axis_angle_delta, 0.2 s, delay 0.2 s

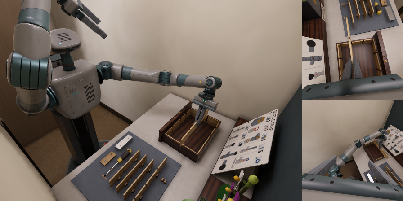R 276 91 677, 18 67 -72, 84 -48 -24, 128. L 763 305 178, -3 -34 -94, -100 8 0, 6. Base. Camera 914 -410 849, -45 66 -60, 81 58 3

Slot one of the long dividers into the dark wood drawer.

right position: 0.0 0.0 0.0
left position: 0.2 6.6 -1.9; rotation: 0.73 -0.01 -0.69 0.6; gripper: 0.0
base: 0.0 0.0 0.0
